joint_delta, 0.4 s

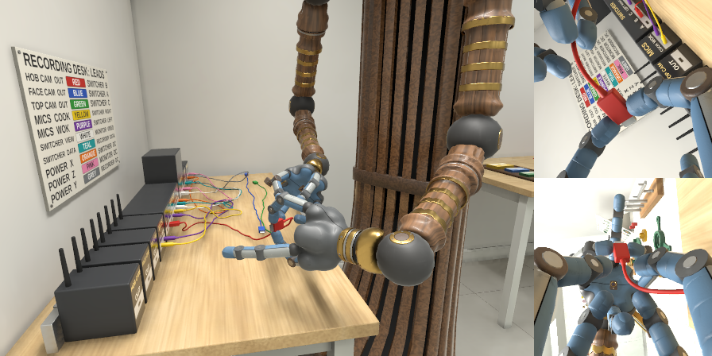R joints -58 -36 5 107 -107 -24 -18, 436 1 176, 85 50 -16, -46 56 -69, 38, tips 0 -29 179, 29 0 179, 0 28 179, -29 0 179. L joints -16 -3 24 79 86 -90 -97, 519 31 165, 12 -99 -9, -13 7 -99, 16, tips 0 18 162, 116 0 177, 0 -18 161, -121 0 176. Torso joints 601. Base. Camera 918 526 436, -60 -76 -25, -78 63 -3

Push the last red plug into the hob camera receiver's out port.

R499500500500499499501501i500500500m500500500r500500500 L509554509380538407444485t500496497i501500500m499507495r500500500 B500500500
